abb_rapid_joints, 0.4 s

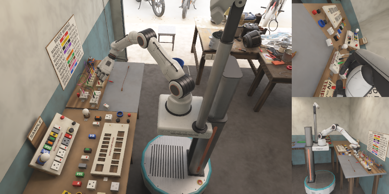R joints 44 54 73 -104 -85 43, 652 -324 99, 46 1 -89, 11 99 7, 8, tips 24 46 155, 25 88 157, 9 62 103, -14 58 91, -30 56 83. Torso joints 584. Base. Camera 186 869 1132, 7 -70 -71, -100 -9 0
MoveAbsJ [44.1,54.4,72.6,-104.2,-84.9,43.1], vmax, fine, tool0;
g_MoveTo 7.9;
Set_thumb [23.9,45.9,154.6];
Set_index [24.9,88.5,157.1];
Set_middle [8.8,61.8,103.5];
Set_ring [-13.9,57.7,91.5];
Set_little [-30.3,55.5,82.5];
Set_torso [583.7];
Set_base [0.0,0.0,0.0];

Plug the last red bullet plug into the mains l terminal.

MoveAbsJ [40.0,55.2,62.1,-109.9,-97.9,78.6], vmax, fine, tool0;
Set_thumb [24.0,46.1,155.1];
Set_index [24.5,88.7,157.0];
Set_middle [8.8,61.6,105.0];
Set_ring [-13.9,57.7,93.2];
Set_little [-29.7,55.4,84.3];
Set_base [-0.1,-0.1,0.0];
